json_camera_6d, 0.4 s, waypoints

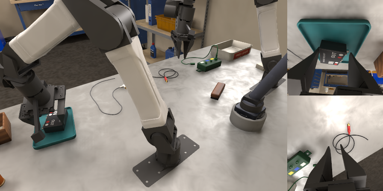R 169 -174 832, -11 85 51, -98 -1 -18, 26. L -298 92 609, -4 52 85, -98 13 -12, 72. Camera 437, -4 -83 -56
{"right": {"position": [0.169, -0.174, 0.832], "rotation": [0.146, 0.523, -0.840, -0.984, -0.014, -0.179], "gripper": 0.026}, "left": {"position": [-0.298, 0.092, 0.609], "rotation": [0.170, 0.844, -0.509, -0.985, 0.125, -0.121], "gripper": 0.072}}

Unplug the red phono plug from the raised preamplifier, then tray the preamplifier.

{"right": {"position": [0.169, -0.174, 0.832], "rotation": [0.146, 0.523, -0.840, -0.984, -0.014, -0.180], "gripper": 0.026}, "left": {"position": [-0.292, 0.091, 0.603], "rotation": [0.186, 0.834, -0.519, -0.983, 0.154, -0.105], "gripper": 0.072}}
